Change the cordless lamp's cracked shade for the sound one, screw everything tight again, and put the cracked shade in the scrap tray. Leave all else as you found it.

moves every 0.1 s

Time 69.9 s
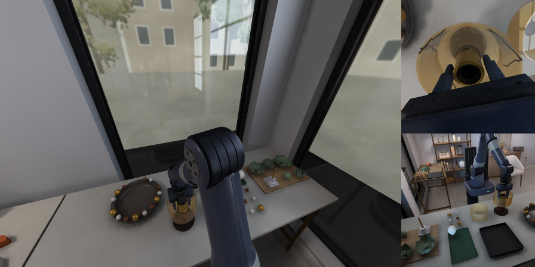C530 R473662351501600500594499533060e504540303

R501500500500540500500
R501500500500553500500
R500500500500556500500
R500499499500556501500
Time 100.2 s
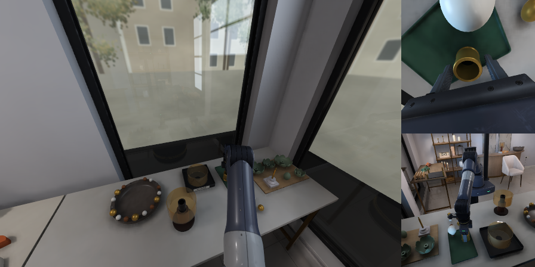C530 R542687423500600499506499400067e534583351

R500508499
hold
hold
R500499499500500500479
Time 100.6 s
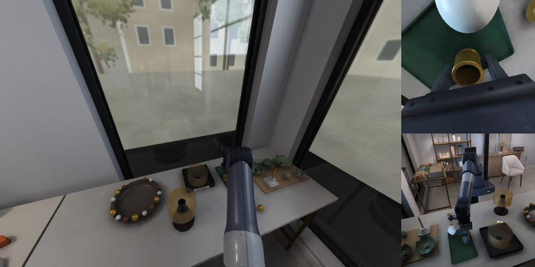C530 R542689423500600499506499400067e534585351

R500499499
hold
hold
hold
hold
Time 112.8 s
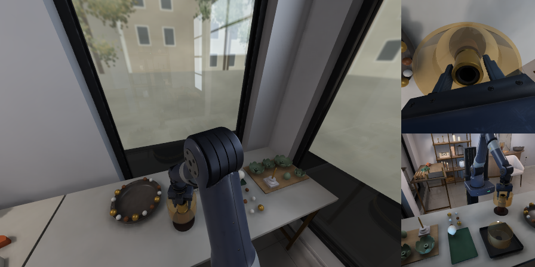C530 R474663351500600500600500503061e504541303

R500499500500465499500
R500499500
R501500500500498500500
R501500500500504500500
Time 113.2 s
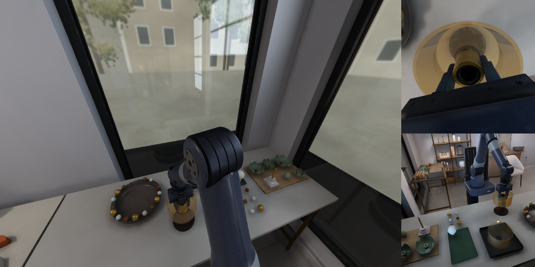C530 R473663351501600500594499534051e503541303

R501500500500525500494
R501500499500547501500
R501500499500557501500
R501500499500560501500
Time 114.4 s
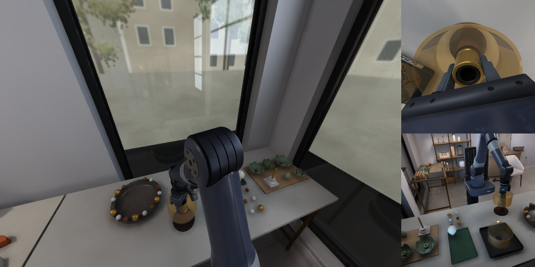C530 R473663352499600499453499412050e504541304

R502500499500558500500
R502500499500559500500
R502500498500559500500
R501500498500559500500
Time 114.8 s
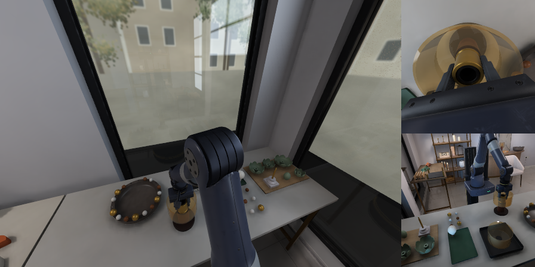C530 R473664352499600500402499481050e504541304

R501500498500559500500
R501500498500559501500
R501500499501559501500
R501500499501559501500
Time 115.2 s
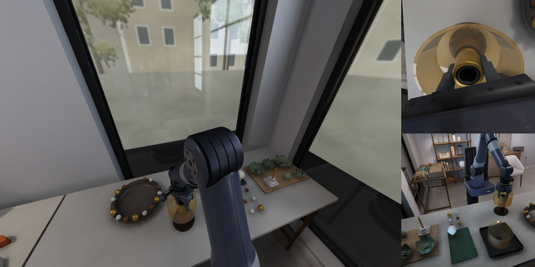C530 R473664352500600500424500565050e504541303

R501500499501559501500
R501500499501560501500
R501500499501559501500
R501500499501560501500
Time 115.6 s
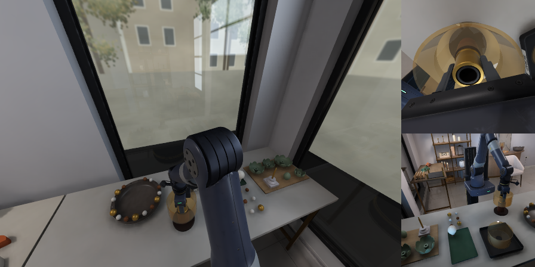C530 R473664352501600500504500600050e503541304

R501500499501559500500
R501500499501554500500
R501500499501534500500
hold
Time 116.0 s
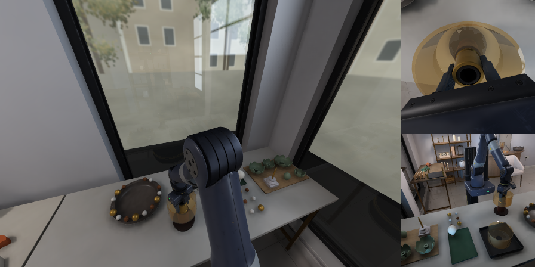C530 R473664351500600500570500571050e503541304

hold
hold
R501500500500500500510
hold
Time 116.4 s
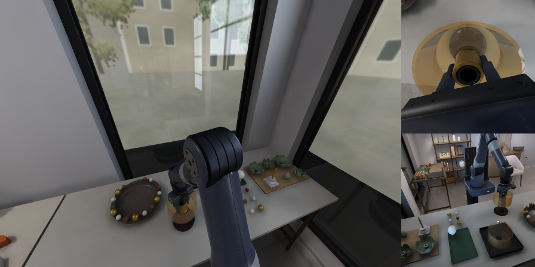C530 R473664351500600500571500571051e503541304

hold
hold
R501499500501487500500
R501499500500463500500
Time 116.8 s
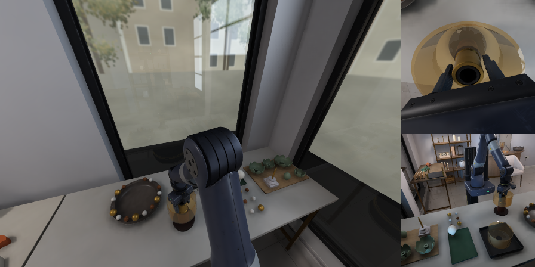C530 R473664352500600500565499576060e503541304

R500499499500447499500
R500500500500442499500
R501500500500441500500
R501500500500440500500
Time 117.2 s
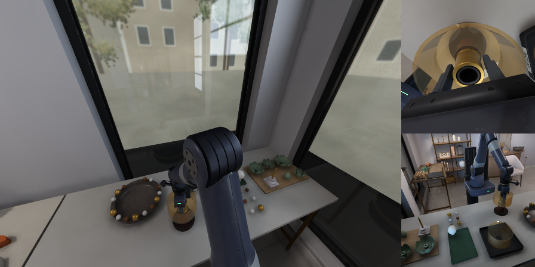C530 R473664352500600501485499599060e503541304

R501499499500442500500
R500499499500441500500
R500499500500441500500
R501500500500441499500
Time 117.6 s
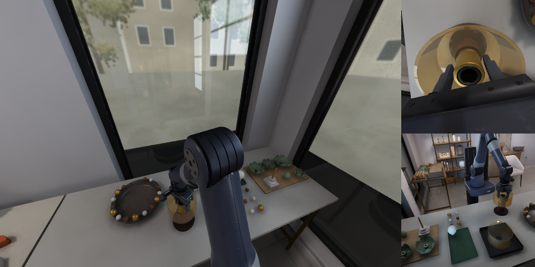C530 R473664351499600501413499550060e504541303

R501500500500442499500
R501499499499442500500
R501499499499441500500
R501500500500441500500
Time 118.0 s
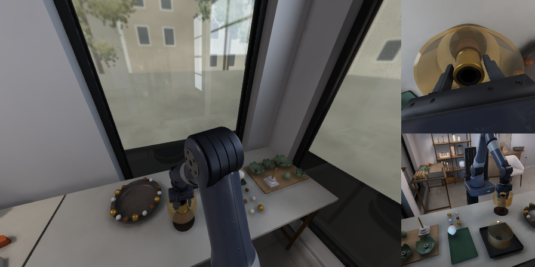C530 R473664351499600500407499464060e504541304

R500500500500441499500
R500499500500441499500
R501499499500441500500
R501500499500440500500
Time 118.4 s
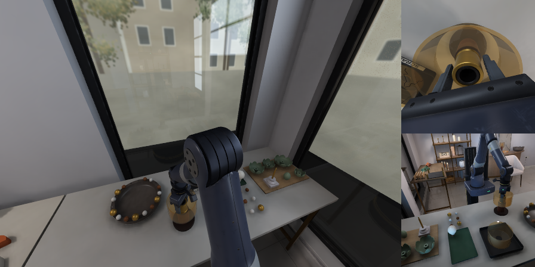C530 R473664351500600499470499405060e504541304

R501500500500441500500
R501500500500441500500
R501499500500441499500
R501499499500441499500
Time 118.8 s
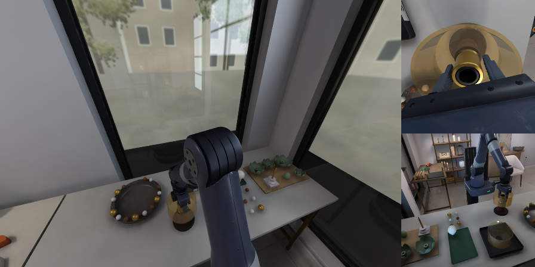C530 R473664351500600499556499417060e503541304

R501500499500441500500
R501500500500442500500
R501499500500440500500
R501499500500440499500
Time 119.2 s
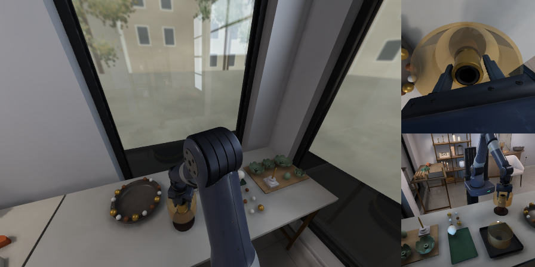C530 R473664351501600500600499493060e503541304

R501500500500455499485
R500500500500479500500
hold
hold
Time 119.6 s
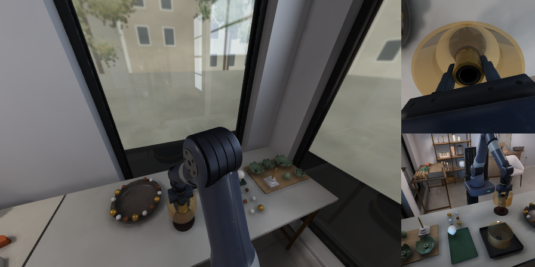C530 R473664352501600500594499534051e503541304

R501499499500513500500
R501499499500537500493
R501500499500554501504
R501500499500559501500
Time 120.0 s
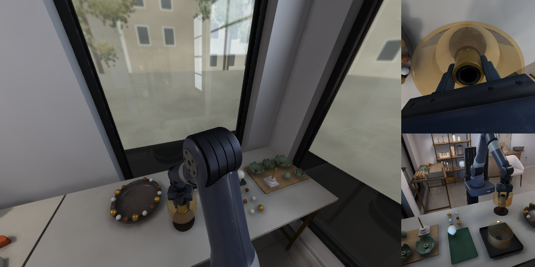C530 R473664351501600500600499498051e503541304

R502500499500559500500
R502500499500559500500
R502500499501559501500
R502500499501558501500
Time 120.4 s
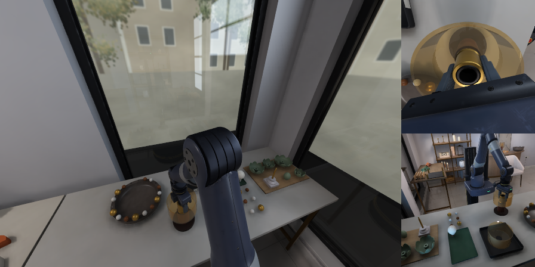C530 R473664351500600499551499414051e503541304

R502500499500560500500
R502500499500560500500
R502500499500560500500
R502500499500559500500
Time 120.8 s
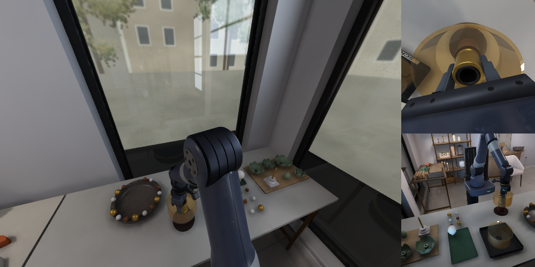C530 R473664352499600499464499407051e503541304

R502500499500559500500
R502500499500559500500
R501500499500559500500
R501500499500559501500
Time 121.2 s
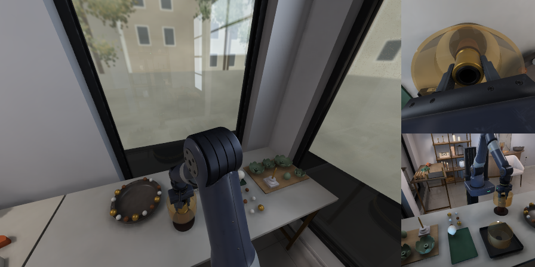C530 R473664352500600500405499470051e503541304

R501500499500559501500
R501500499500560501500
R501500499501560501500
R501500499501558501500
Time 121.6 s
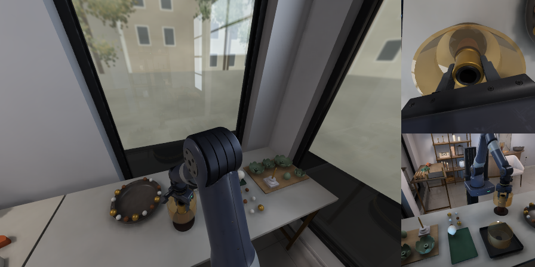C530 R473665352500600500417500556051e503541304

R501500499501559501500
R501500499501560501500
R501500499501559501500
R501500499501560501500
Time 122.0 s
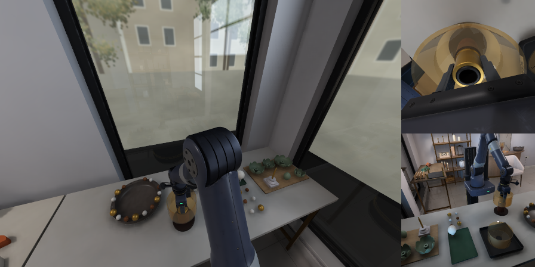C530 R473665352501600500493500600051e503541304

R501500499501558501500
R501500499501559500500
R501499499501545500500
R501499499501522500500
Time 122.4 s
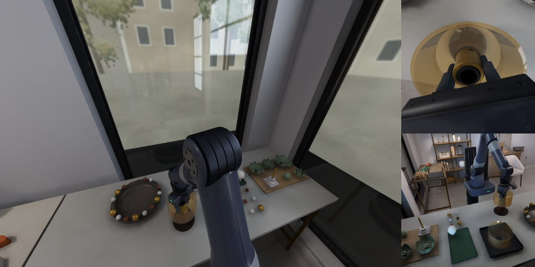C530 R473665351500600500568500573051e503541304

hold
hold
R501499500500500499510
hold
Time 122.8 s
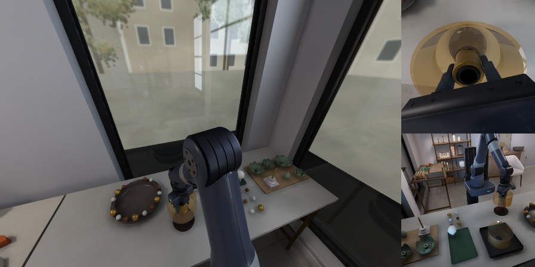C530 R473665351501600500571500570057e503541304

hold
hold
R501500499500496500500
R501500499500477500500
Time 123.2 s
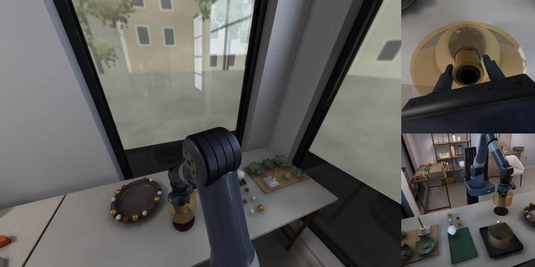C530 R473665351501600500570499572061e503541304

R501499500500457500500
R500499500500449500500
R500500500500448500500
R501500500500447500500
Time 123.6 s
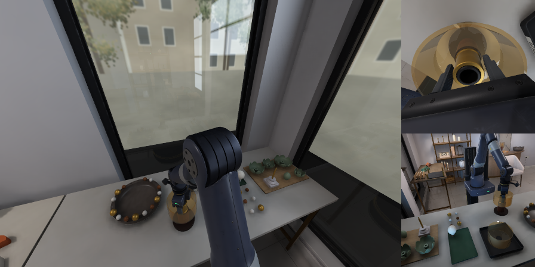C530 R473665352501600501505499600061e503541304

R501499500500447500500
R501499499500447500500
R501500499500448500500
R501500500499447499500
